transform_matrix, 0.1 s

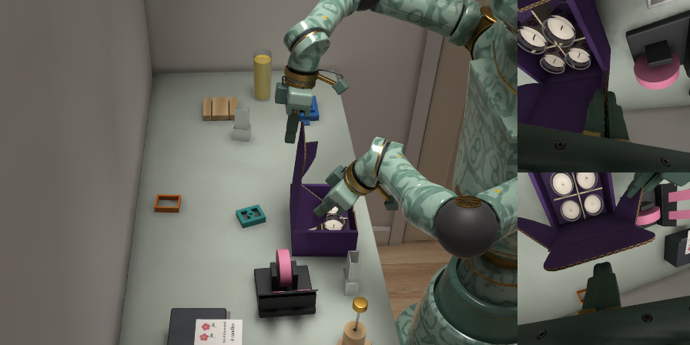R 548 -13 278, 14 20 -97, 4 98 21, 0. L 488 93 165, 48 -25 -84, 54 84 6, 2. Base. Camera 686 1130 1170, -5 -76 -65, -100 6 0
right matrix: -0.989 0.038 0.144 0.548 0.067 0.977 0.204 -0.013 -0.133 0.212 -0.968 0.278; gripper: 0.000
left matrix: -0.687 0.543 0.484 0.488 0.483 0.838 -0.255 0.093 -0.544 0.059 -0.837 0.165; gripper: 0.002
base: 0.000 0.000 0.000

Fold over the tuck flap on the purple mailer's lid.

right matrix: -0.989 0.038 0.144 0.543 0.067 0.977 0.205 -0.012 -0.133 0.212 -0.968 0.279
left matrix: -0.685 0.543 0.486 0.488 0.489 0.837 -0.245 0.093 -0.540 0.069 -0.839 0.164; gripper: 0.000
